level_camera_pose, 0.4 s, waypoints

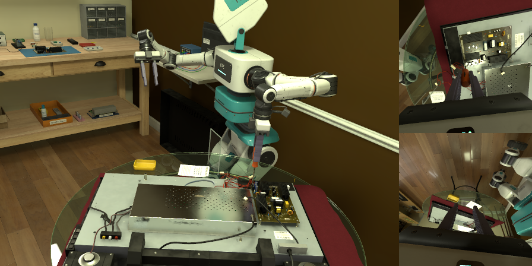R -213 580 1838, 20 82 -54, 93 0 36, 46. L 264 672 1274, 0 100 0, -2 0 -100, 23. Base. Camera 888, 3 42 91, 100 -6 0
R447645709520582446593500536046 L566668568500600500498500400023 B500500500

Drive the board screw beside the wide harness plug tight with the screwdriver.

R447645709521582446593500536046 L566670568500600500453500412000
